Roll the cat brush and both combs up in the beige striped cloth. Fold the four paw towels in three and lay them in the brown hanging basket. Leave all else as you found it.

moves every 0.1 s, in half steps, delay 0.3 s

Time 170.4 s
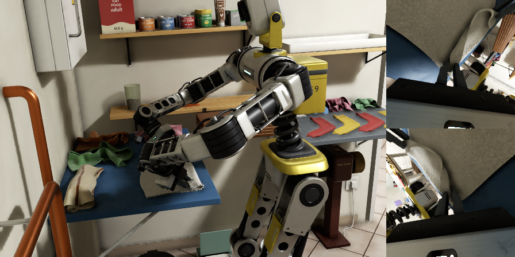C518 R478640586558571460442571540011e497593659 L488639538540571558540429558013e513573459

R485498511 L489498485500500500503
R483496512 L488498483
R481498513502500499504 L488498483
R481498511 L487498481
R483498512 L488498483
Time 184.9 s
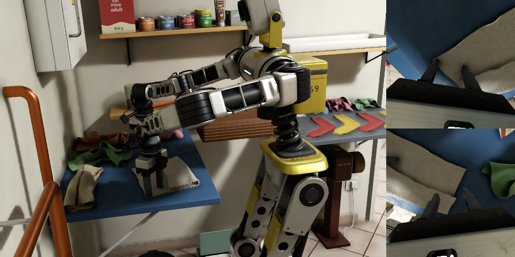C518 R451627581500600500416500555055e483581645 L461644534500600500548500588055e497562477

R500500500500500500500
R497504499500498500496
R486518493500492500500
R477534488500484500497
R471540484500480500500
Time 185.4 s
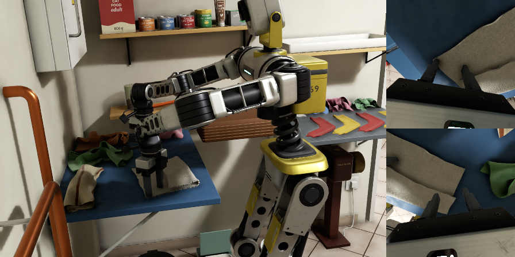C518 R452627581500600500416500555055e483581645 L461644534500600500548500588055e497562477

R472540486500480500500
R483536490500488500500
R495532498
R498530501
R500530500
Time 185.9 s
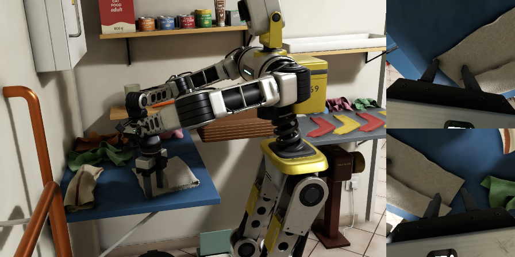C518 R446635578500600500410500543048e482583640 L461644534500600500548500588055e497562477

R500522500
R500514500
R500510500
R500510500
hold
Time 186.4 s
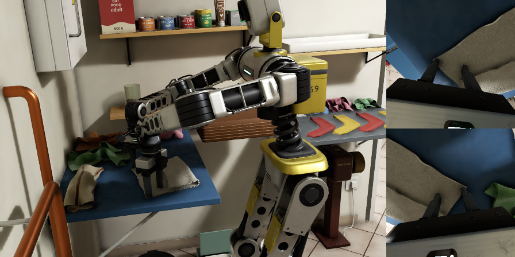C518 R445643578500600500409500542048e483586639 L461644534500600500548500588055e497562477

R500504500
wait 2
R500504500500498500493 L500504500500500500492
R502504499500498500490 L501504502500500500490
R502504499500500500494 L501504502500500500490
R503504501500502500490 L503504501500500500490
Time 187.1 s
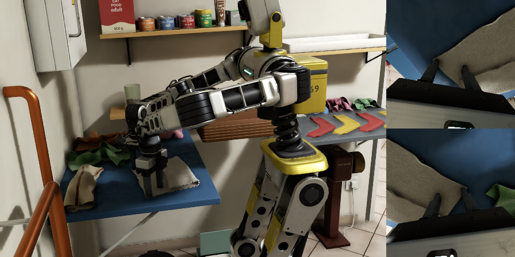C518 R445644578500600500409500542048e483586639 L461644534500600500548500588055e497562477

R503504501 L503504501500500500490
R503504501500500500495 L503504501499500498490
R503504501
R503504501501500497493 L502504499499500498492
L503504501
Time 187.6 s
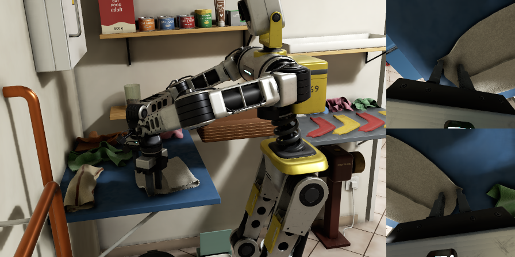C518 R446644577499600500409500541028e483587639 L462644535499600501548500588034e497562478

R503504501502500499494 L503504501500500500493
hold
R503504501500500500494 L504504498497500499494
R504502500500500500494 L504504500497500499494
L504502500
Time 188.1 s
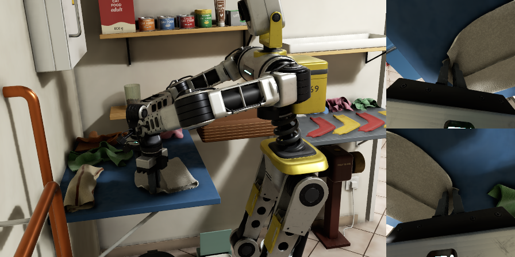C518 R446644577500600500409500541012e483587639 L462644535500600501548500588011e497562478

hold
hold
L502502499500500500490
hold
hold
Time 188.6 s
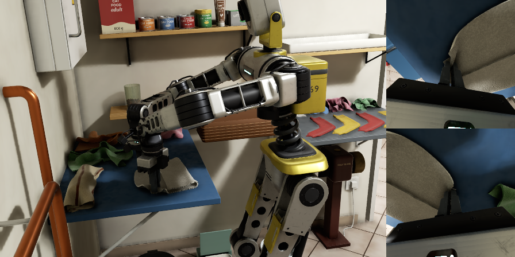C518 R447644577500600500409500541004e483587639 L462644536499600500548500588005e497562478

hold
R505494502487496501500 L500494500508500508500
R507486501476490504500 L503486501517502519500
R507482501469488505500 L504480505521504523500
R506480499469488505500 L505480507521506523500
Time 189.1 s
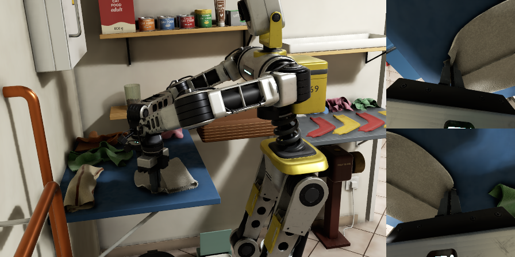C518 R447644577499600499409500541004e483587639 L462644536499600501548500588005e497562478

R507482501474486505500 L504482505517512519500
R509484500480484504500 L506484504515518515500e520492471
R510484502482482504500 L506484504513520514500e523492468
R510484502481482502500 L507484501513522514500e523498472
R510486502481482502500 L508486503513522514500
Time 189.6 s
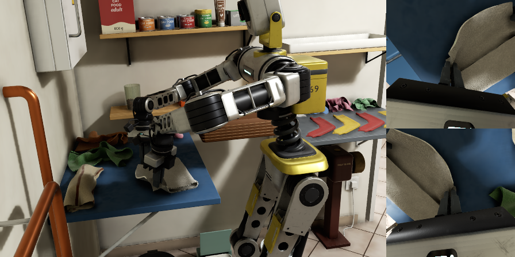C518 R449639577497596473404505529004e489588652 L464639537481596518555495584005e504561467

R512486501482482504500 L508486503513522514500
R511484504480482504500 L508486503513522514500
R511486504482482504500 L510486502513522514500
R512490503486480502500 L510488502509524511500
R515492504490478502500 L512492503506526508500
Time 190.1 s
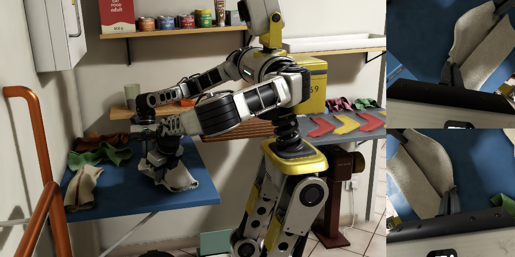C518 R452634578500589455401505509004e495588661 L466635538473589536572494569005e511560457

R518494505494478501500 L512494503505528507500
R518494505494478501500 L513494505504528505500
R515494504493478503500e504492509 L512494503502528505500
R516494506493478503500 L512494503503528507500
R518492505495478502500 L512494503505528507500
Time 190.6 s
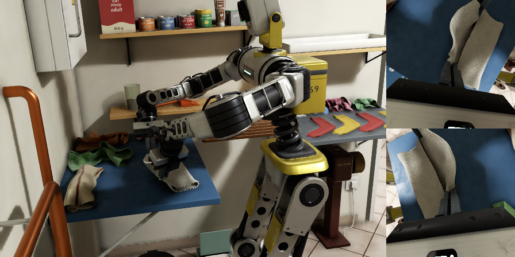C518 R456632579508585448400504491004e497588663 L469632538475585547586496552005e515560454

R518494505495478502500 L513494505503528507500
R518498505495478513500 L515498504496526515500e503492497
R518504505493480525500 L519504505491522524500
R519506505494480531500 L520508506488520527500
R518508505494480531500 L519508505488520527500
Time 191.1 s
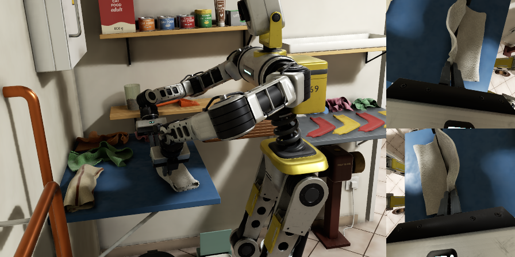C518 R461631580515582445405497469004e499587666 L473631539482582554596504526005e517559452

R518508505494480531500 L518506505487520530500
R518506505494480531500 L518508505487520530500
R518508505496482530500 L516508506486518528500
R513512505500484530500 L515510504483516527500
R512512503500486530500 L512510503482516528500
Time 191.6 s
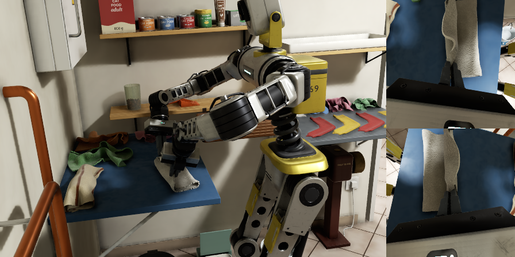C518 R465633582503582442416471454004e504587672 L477633541471582550595529508005e518560451

R512510503498486531500 L511512504482516528500
R513510505498486531500 L511510504483516527500
R512510503500486530500 L512510503483514527500
R510508502500488529500 L510508502484510524500
R507508501501492526500 L505506502486508522500e491518510
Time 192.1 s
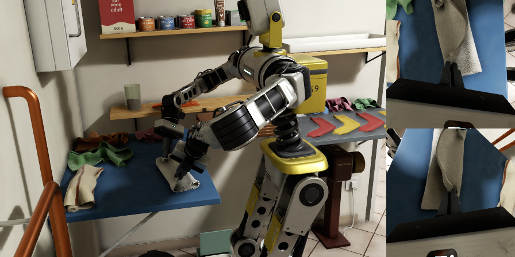C518 R469635583488580441435448444004e511586677 L481635542457580542585551488005e518566452

R503508503500494524500 L503506501487508521500
R504506500499494522500 L503506501487508521500
R504506500499494522500 L505508502487506521500
R504506500499494522500 L505508502488506518500
R503504501500496515500 L503504501492504512500
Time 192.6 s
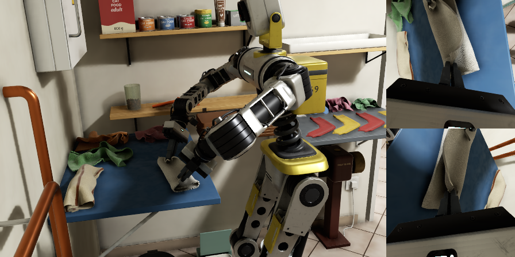C518 R471637584474575439456434439004e517586681 L483637543444575537571566473005e517572454

hold
hold
hold
R500498500500500500506 L500498500500500500510
R499494498500500500515 L498494501500500500514
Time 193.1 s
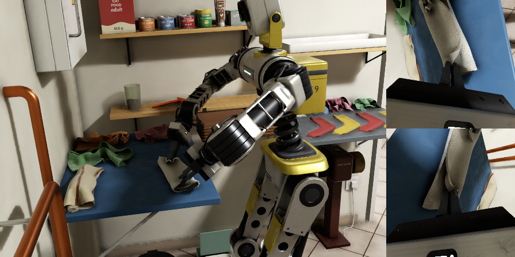C518 R472638584466571438467429438004e520586682 L484638543437571533562571467005e517576456

R497494499 L498494501
R497494499500500500509 L498494501500500500509
R499494498 L498494501
R500494500 L500494500
R503494507 L507494497
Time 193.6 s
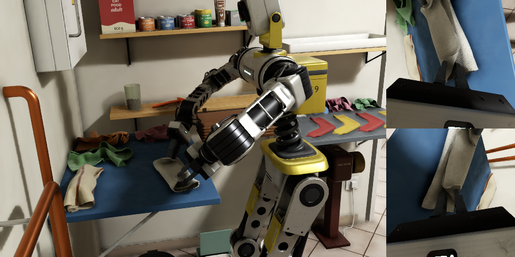C518 R471637583466571438467429438028e520586682 L483637543438571533562571467028e517575456

R509496516 L516496491
R512498521 L521498488
R512498521 L521498488
R511500519 L519500489
R511500519 L521500488e511496491
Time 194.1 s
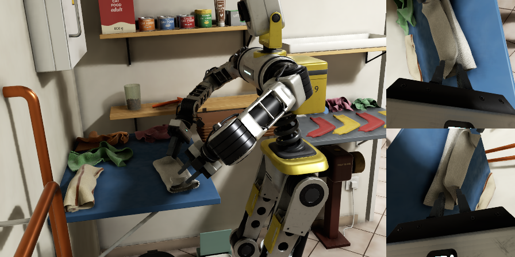C518 R472636585466571438467429438028e521584683 L486636542437571533562571467028e518575455

R511498519 L521500488
R512494521 L517496490
R509476516 L513488494
R507462510 L505488498
R504470505
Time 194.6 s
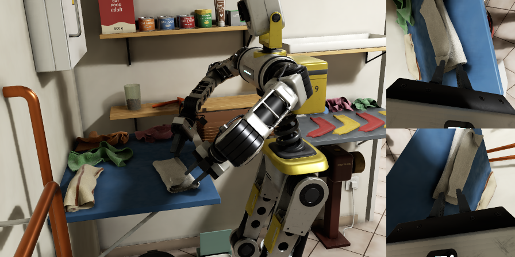C518 R476635592466571438467429438028e525576688 L492635539438571533562571467028e522575451

hold
hold
hold
hold
R498498501499514494509 L498500501504488494509
R497498499499526487511 L496498502509474490511
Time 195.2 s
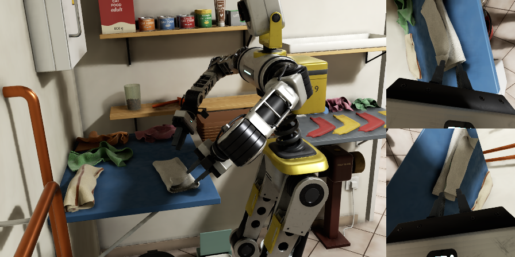C518 R477630593466571438467429438028e526572690 L492634538438571533562571467028e523574451

R499496498498532486500 L498498501509466490500
R499496498498534486500 L499498503509466490500
R497496499498534486500 L501498502510468487500
R499498498498532486503 L500496500509468490503
R499498498498532486500 L500494500509468490500
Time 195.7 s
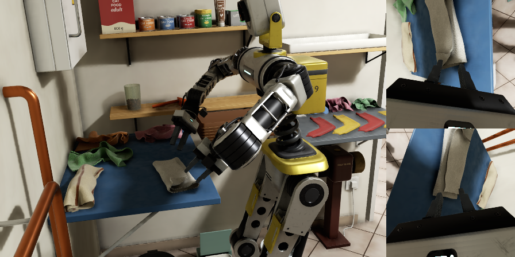C518 R476629593461573444450432446039e526574689 L492634538437573525572568483039e520577454

R502498499500532485500 L501496502509468490500e483516525
R500496500500532485500 L501498502509466490500
R499496498498532486503 L501498502510466489503
R501498497498532486500 L501496502510468487500
R501498497498532486500 L501496502508468488500
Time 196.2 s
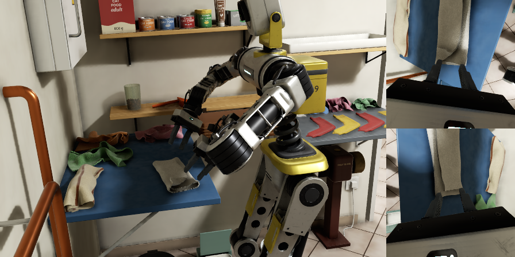C518 R476628593456578456427440466042e523581686 L492632539439578513579560512042e516582460

R500498500498532486500 L501498502509468490500
R500498500500532485503 L501498502509468490503
R502496499500532485500 L502498504509468490500
R502496499498534486500 L500498504510468489500e490512522
R504498498499534487500e476524469 L502498504510468489500
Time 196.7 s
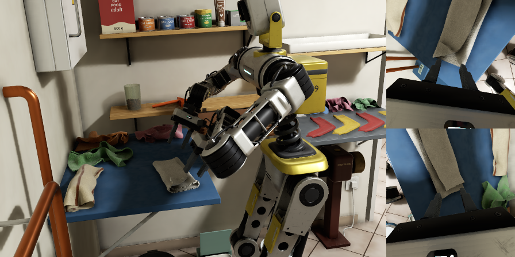C518 R476628592456584468413451492048e519589680 L492632539446584502577549541048e513588466

R504498498500532485503 L501496502509468490503
R502496499500532485500 L502496504508468488500
R502496499498532486500 L502498504510468487500e492504517
R504498498498532486500 L502498504509468490500e486492513
R504498498498532486503 L502496504509468490503e483486512
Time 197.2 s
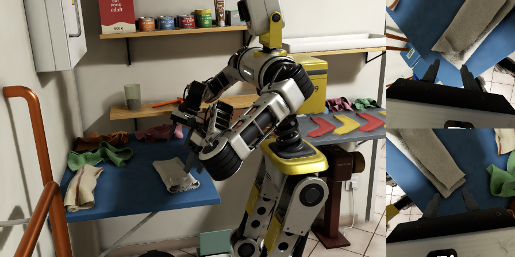C518 R477627592460590481409465523051e512597670 L493631540457590494563535569051e511593473

R504498498500532485500 L502496505510468489500e484484509
R503496497500532485500e476508471 L502496505510468489500e484482507
R503496497498532486500e473496479 L502498505509468490500e485482506
R504496498499530487500e474490485 L502498504509470490500e489482505
R502498499500518491500 L501498502506480493500
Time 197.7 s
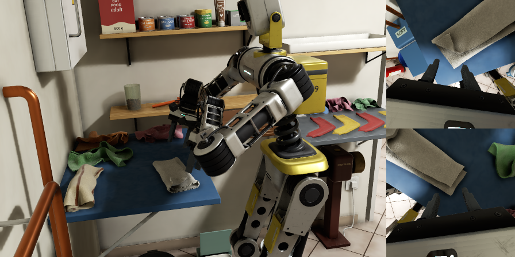C518 R478626592468594490415476548054e508601663 L493630541468594491545524586054e508590475

R502500499
hold
hold
R496496502499510498500e490488502 L493500505500486496494e489488509
R493492503499518494500e482476504 L484500509499472494488e477478517
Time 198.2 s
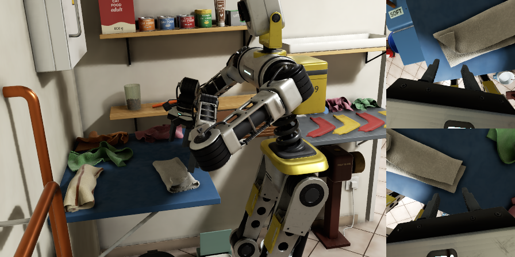C518 R479625591474596495423483562054e503600660 L493630542475596490529517594054e506587476

R492492506499520492500e479474503 L479498512499466494500e477474521
R492492506498520490500e482474504 L480498509501466493494e480476520
R493490505498520490500e482474504 L481498511501466493500e481474517
R493490505500520491500e482472504 L481498511501464493494e482474519
R493492505500520491500e484472503 L481498511501464493500e481474517
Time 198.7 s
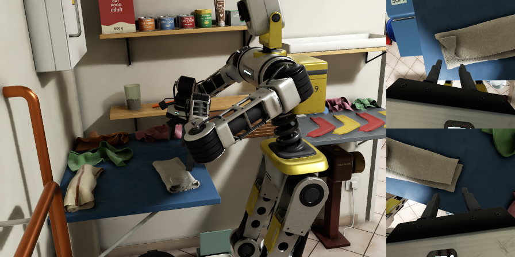C518 R477624592478598497431487571054e500597660 L490630544482597486511516598035e502584479

R493492503499520492500e485472505 L481498511501466493494e484472518
R493492503498520490500e487472506 L481498511501466493500e484474518
R492490506498520490500e487472506 L481498511501466493494e488476518
R492490506499520492500e489470505 L481498513501466493500e490486517
R493492505499520492500e489470505 L480498513499466494494
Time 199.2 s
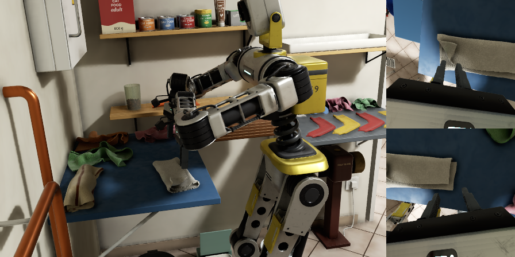C518 R475621593487599499446494584054e495588661 L484629547495598483476516596024e497575485

R493492503500520491500e489472505 L480498513499466494500
R493490503500520491500e490472507 L481500513501466493496
R493490503499520492500e492470506 L481498513502466495500
R493492505499520492500e494474507 L483498510502468495500
R497494503499512494500e497486503 L488498507501480497500
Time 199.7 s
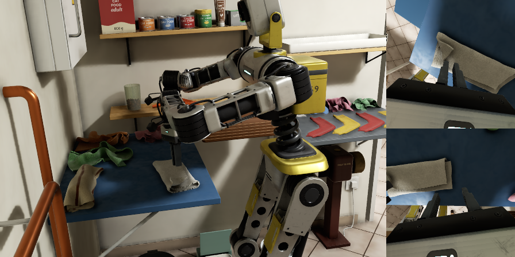C518 R473619594495600500461497592054e493582663 L479629550506598483451518585005e495574489

R500498500499504498500
hold
L500500500500500500500
hold
L500504500
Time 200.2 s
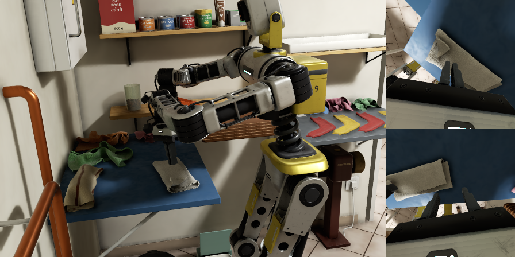C518 R473618595499600500472500596054e491576664 L477628552512598485436519575005e494575492

L500516500
L500528500
L500534500
L500534500
L500534500
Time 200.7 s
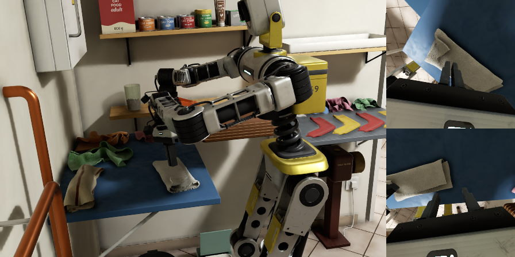C518 R473618595499600500472500596054e491577664 L477631552512598485436519575005e495576492

L502534499
L499524498
L500516500
L500512500
L500510500
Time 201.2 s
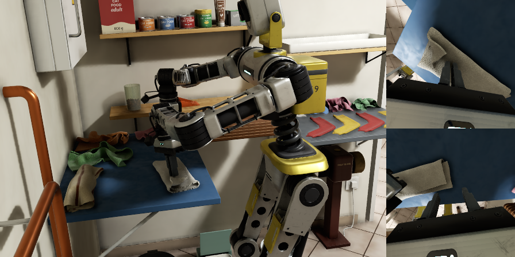C518 R473618595499600500472500596054e491577664 L477640552512598485436519575005e496580493

L500506500
hold
hold
L503502497503500503508
L505502496507500506515
L506502493510500507500
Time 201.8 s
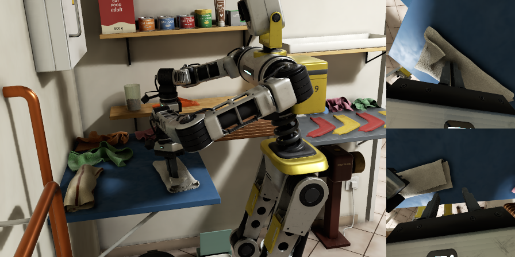C518 R473618595499600500472500596054e491577664 L477642552512598486436519575005e496581493

L506502493510500507510
L507502490507500506500
L507502490504500505510
L509502490503500503500
L509502490503500503512
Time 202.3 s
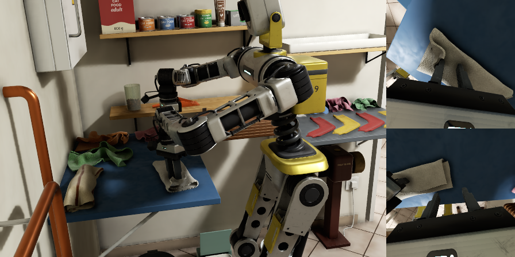C518 R473618595499600500472500596054e491577664 L478642551507599491436511576030e498582488

L510504489503500503500
L510502489503500501513
L510502489
L510502489501500502513
L511502486
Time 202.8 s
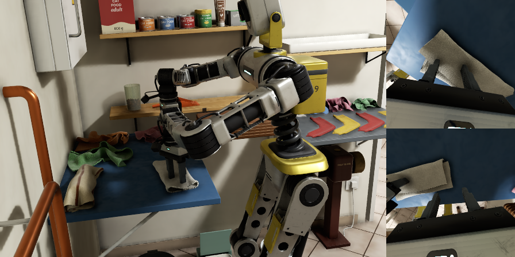C518 R473618595499600500472500596054e491577664 L479642548503600496435505576052e500583482

L510502487500500500512
L510502487502500499500
L510500489
L508488492e500490491
L503474497e494480496
